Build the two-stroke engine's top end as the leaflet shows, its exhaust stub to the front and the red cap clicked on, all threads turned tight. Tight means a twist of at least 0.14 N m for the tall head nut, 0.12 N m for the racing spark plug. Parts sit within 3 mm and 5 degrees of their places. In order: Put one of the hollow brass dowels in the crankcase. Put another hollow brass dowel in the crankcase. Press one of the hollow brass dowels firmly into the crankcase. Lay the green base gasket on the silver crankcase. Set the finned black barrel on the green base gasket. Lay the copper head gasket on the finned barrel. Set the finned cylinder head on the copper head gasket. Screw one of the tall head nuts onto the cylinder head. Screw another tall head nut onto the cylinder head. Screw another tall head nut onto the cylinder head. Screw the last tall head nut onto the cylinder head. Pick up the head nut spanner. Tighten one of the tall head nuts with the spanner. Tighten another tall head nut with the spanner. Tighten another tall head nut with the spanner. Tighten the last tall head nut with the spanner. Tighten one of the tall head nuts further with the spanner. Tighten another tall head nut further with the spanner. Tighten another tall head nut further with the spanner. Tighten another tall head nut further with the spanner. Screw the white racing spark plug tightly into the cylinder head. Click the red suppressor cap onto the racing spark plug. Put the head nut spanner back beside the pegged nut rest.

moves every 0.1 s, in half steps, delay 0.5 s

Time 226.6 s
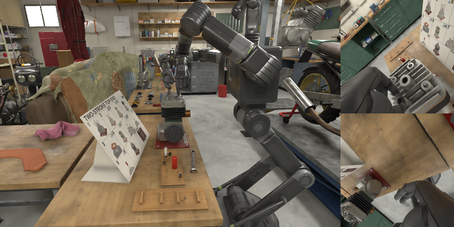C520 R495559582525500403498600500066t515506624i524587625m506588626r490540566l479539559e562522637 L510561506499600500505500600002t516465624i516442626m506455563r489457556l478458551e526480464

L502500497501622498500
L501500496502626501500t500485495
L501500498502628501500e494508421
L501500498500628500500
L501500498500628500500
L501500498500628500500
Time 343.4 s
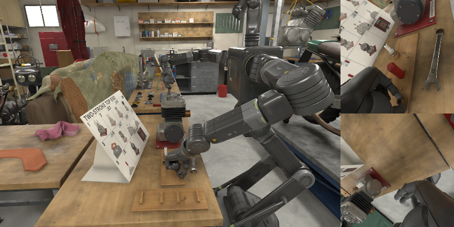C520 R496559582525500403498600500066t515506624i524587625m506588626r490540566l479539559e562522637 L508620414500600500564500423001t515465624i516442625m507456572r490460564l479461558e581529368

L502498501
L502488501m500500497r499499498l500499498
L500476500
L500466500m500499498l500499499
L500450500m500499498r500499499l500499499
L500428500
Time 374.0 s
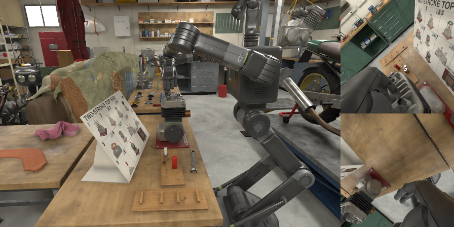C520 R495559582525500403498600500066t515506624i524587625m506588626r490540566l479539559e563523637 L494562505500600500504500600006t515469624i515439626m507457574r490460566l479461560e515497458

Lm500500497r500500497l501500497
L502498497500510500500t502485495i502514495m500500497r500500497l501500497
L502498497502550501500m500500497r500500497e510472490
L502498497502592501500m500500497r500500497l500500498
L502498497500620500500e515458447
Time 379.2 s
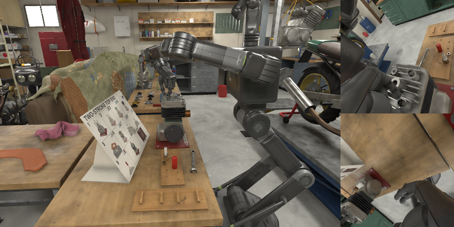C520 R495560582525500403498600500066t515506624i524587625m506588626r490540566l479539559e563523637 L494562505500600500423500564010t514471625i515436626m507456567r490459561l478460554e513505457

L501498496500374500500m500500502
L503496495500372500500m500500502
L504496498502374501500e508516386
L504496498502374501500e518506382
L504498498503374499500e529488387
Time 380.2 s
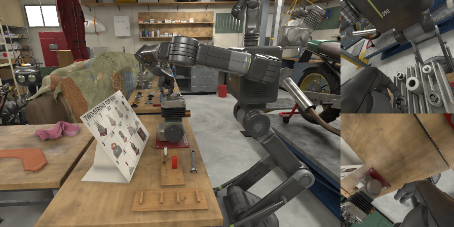C520 R495559582525500403498600500066t515506624i524587625m506588626r490540566l479539559e563522637 L494563505500600499414499449009t515470625i515436626m506457574r490460566l479461560e513509432

L504496501502396501500e576336574
L504498501502404501500
L501496496501424503500
L499496494501448503500e560420604
L499498494500466500500e530466555
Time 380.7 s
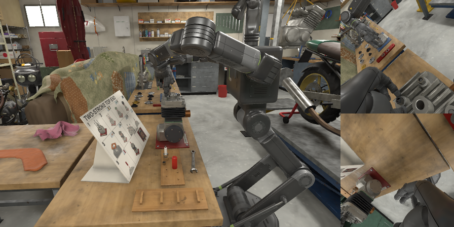C520 R495559582525500403498600500066t515506624i524587625m506588626r490540566l479539559e563523637 L494563505501600499498499400009t515470625i515436626m506457574r490460566l479461560e524495414

L499498494501472498500e515486527
L501498496501472498500e512488528
L501498498502472501500e514486529
L503498502500472500500
L502498501500472500500e498500506
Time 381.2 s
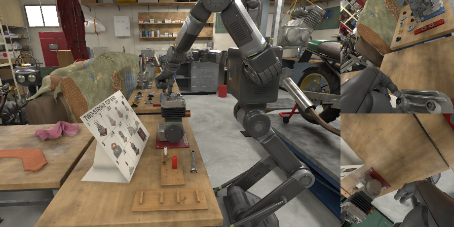C520 R496560583525500403498600499066t515506624i524587625m506588626r490540566l479539559e562523637 L494562505500600499562500422009t515470625i515436626m506457574r490460566l479461560e542462438

L500496500500470500500e490508490
L499498497500448500500e475520483
L499500497500416500500e462530496
L501500498500390500500e445544513
L503498499499378502500e433556534
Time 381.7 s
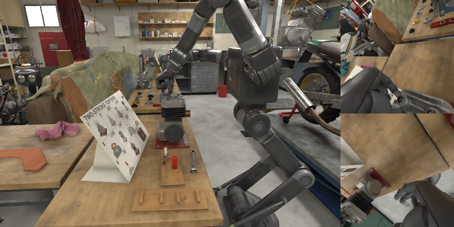C520 R495559582525500403498600500066t515506624i524587625m506588626r490540566l479539559e562523637 L494563504500600500578500438009t515470625i515436626m506457574r490460566l479461560e545459444

L503498499499374502500e425570543
L504500498500374500500e428576555
L502500497500374500500e448564569
L502500497498374499500t500498500i500502500e451572564
L503500499498374499500e441598547
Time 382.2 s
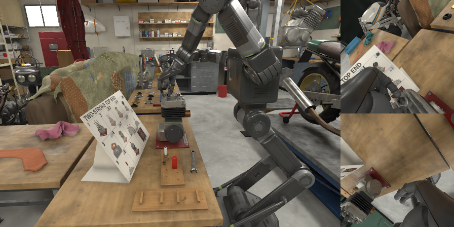C520 R495559582525500403498600500066t515506624i524587625m506588626r490540566l479539559e562523637 L494563505501600500599499485009t515470625i515436626m506457574r490460566l479461560e539464442

L504500498501374498500e434624522
L502500497500404500500e452602513
L502502494498448499500
L502498497498484499500
Lt500499500i500502500
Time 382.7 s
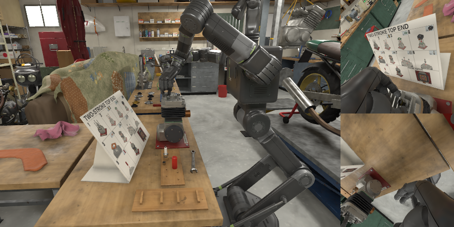C520 R495560582525500403498600500066t515506624i524587625m506588626r490540566l479539559e562523637 L494562505499600501564500577009t515470625i515436626m506457574r490460566l479461560e524480455

L504500498i501506500
Li501507500e494514501
Li501507500
L501500498t500495498i500505498
Lt501489497i501509496m500500498r500500498l500500498
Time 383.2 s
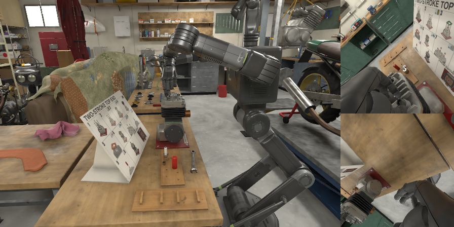C520 R495560582525500403498600500066t515506624i524587625m506588626r490540566l479539559e563523637 L494562505500600500504500600007t515469625i515438626m506457574r490460566l479461560e515498458

Lt502484495i502514494m500500497r500500497l501500497
Lm500500497
Li503515494m500500497r500500497l501499497
L501498498502528501500m500500497r500500497e511472502
L501496498502572501500m500500497l500500498e528430490
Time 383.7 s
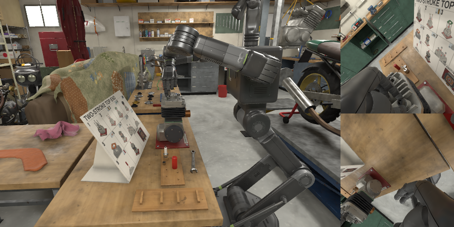C520 R495559582525500403498600500066t515506624i524587625m506588626r490540566l479539559e562522637 L494563505501600500505500600003t515468625i516443627m506457574r490460566l479461560e514499457

L502496497502610501500m500500497r500500497l500500498e532422471
L504498498500624500500
L504498498500626500500m500500497r499499497l500499498
L502498497500626500500
L504498498500626500500t500489496m500500497l500499498
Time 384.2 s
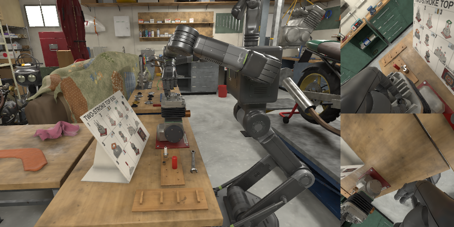C520 R495560582525500403498600500066t515506624i524587625m506588626r490540566l479539559e563522637 L494563505501600500509500600000t515465624i517445625m507456569r491460561l479460555e515498457

L504498498500626500500
L504498498501626498500m500499498r500499499l500499499e516532378
L505498496501626498500
L505498496503618499500e524540398
L503498495503606499500r500498499
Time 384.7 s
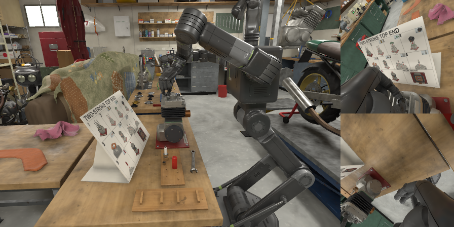C520 R495560582525500403498600500066t515506624i524587625m506588626r490540566l479539559e562522637 L494563505500600500587500550000t516464624i517445625m507456565r490459557l479459552e520488443

L503498495503594499500
L502498497501588498500
L502498497503586499500
L502498497501584498500e481586485
L501498496501588498500e471616500
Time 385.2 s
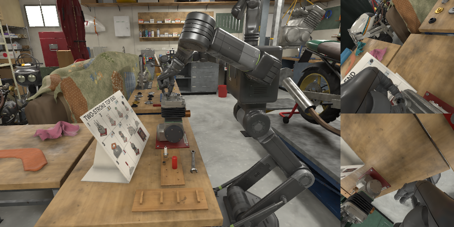C520 R495560582525500403498600500066t515506624i524587625m506588626r490540566l479539559e563522637 L494563505500600499588499452001t515464624i517442626m507455563r490458556l478458551e523495416

L501498496499598497500e463624526
L501498496501606498500
L502498497501616498500
L502498497500622500500
L502498497500626500500e461508607
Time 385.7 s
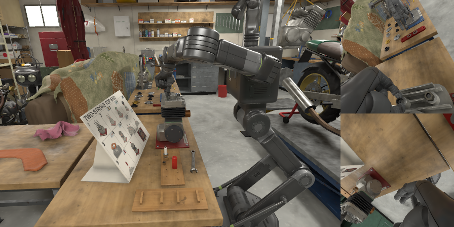C520 R495559582525500403498600500066t515506624i524587625m506588626r490540566l479539559e563522637 L494563505499600500533500406001t514464624i517442626m507455563r490457556l478458551e524506407

L502498497500626500500e467488616
L502498497500628500500e475476618
L502498497500628500500t502489497e486452612
L502500497500626500500e497424607
L502498497499626502500e507412599
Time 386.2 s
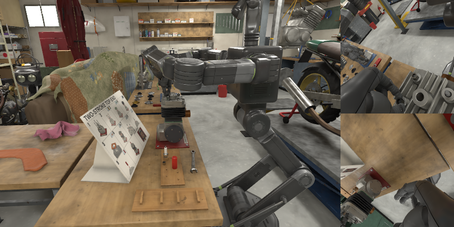C520 R495560582525500403498600500066t515506624i524587625m506588626r490540566l479539559e563522637 L494563505500600500449500414001t514465624i517442626m507455563r490457556l478458551e515526419

L502498497501628503500t501488496e517408592
L502500497499606502500i501512495e519432568
L501498496499562502500
L501500496500524500500
hold
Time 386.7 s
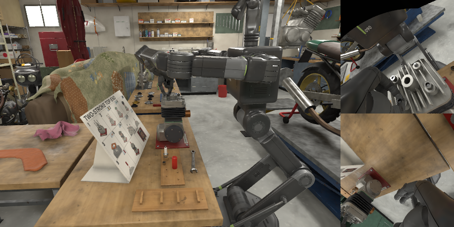C520 R495560582525500403498600500066t515506624i524587625m506588626r490540566l479539559e563523637 L494563505501600500400501500000t515463624i517445625m507455563r490456555l478458551e510518445

Lt497487495i503515494
Lt497489496i502512496
Lt500495499i501505499
Lt501500500i499500500
Lt501501500i500499500
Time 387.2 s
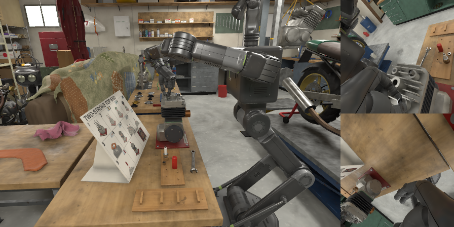C520 R495560582525500403498600500066t515506624i524587625m506588626r490540566l479539559e563522637 L494562505500600500423500564001t517465624i516443625m507455563r490456555l478458551e513505458

Lt501501500i500499500
Lt500502500i500498500
Lt500504500i500495499m500500501r500501501l500500501
Lt499504500m500501505r500502504l501502503
Lt498502500i499497500m500501504r500502506l500502505
Lm500501507r500501503
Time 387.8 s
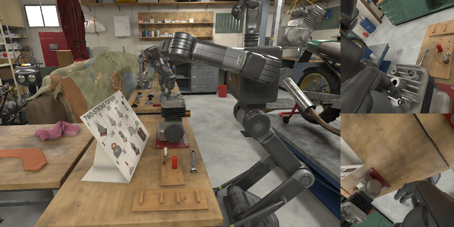C520 R495559582525500403498600500066t515506624i524587625m506588626r490540566l479539559e563522637 L494563505500600500423500564005t517467625i516441626m507455563r490456555l478458551e513505458

Lm500500505r500503504
Lr500502504l500500502
L504494498m500500502
L502478497500498500500m499500502l500500502e509474508
L503456492500494500500t500501500i500499500m499500502r500499501e513456509
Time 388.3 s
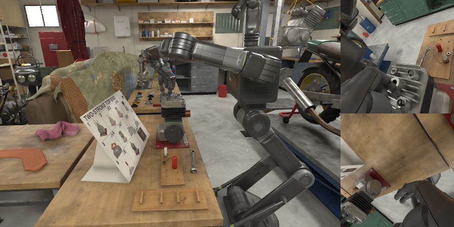C520 R495560582525500403498600500066t515506624i524587625m506588626r490540566l479539559e563522637 L494563505500600500423500564011t516471625i515435625m507456567r490459560l479460555e513505458

L500450471499468502500i500498500m500500502r500499501e513454477
L503456446500436500500r500499501l501500501e506470434
L499468420500406500500t500501500r500500501e507480391
L498472404500390500500l501501501e517480366
L499478402500380500500e531480352
